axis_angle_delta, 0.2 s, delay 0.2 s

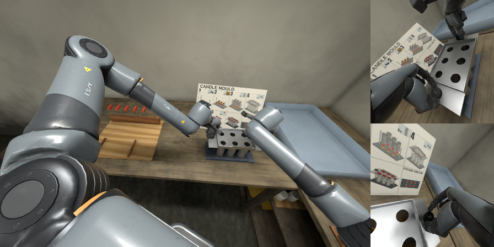R 651 -115 156, -1 -2 -100, 88 -47 0, 15, tips 17 24 124, 25 67 125, 6 45 65, -14 42 58. L 561 108 153, -1 -1 -100, -97 24 1, 14, tips 16 -25 123, 25 -66 124, 6 -45 64, -13 -42 57. Base. Head 27 45. Camera 123 38 647, 63 32 -70, 46 -89 0

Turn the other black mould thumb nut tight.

right position: 0.3 -0.1 -0.1; rotation: 0.00 0.02 1.00 44.3; gripper: 1.7; thumb: 0.0 -0.1 0.0; index: 0.0 0.2 0.0; middle: 0.0 0.0 0.0; ring: 0.0 0.0 -0.1
left position: -0.4 0.0 0.0; rotation: 0.01 0.01 1.00 41.8; gripper: 1.6; thumb: 0.0 0.0 0.0; index: 0.0 -0.1 0.0; middle: 0.0 0.1 0.1; ring: 0.0 0.1 0.0
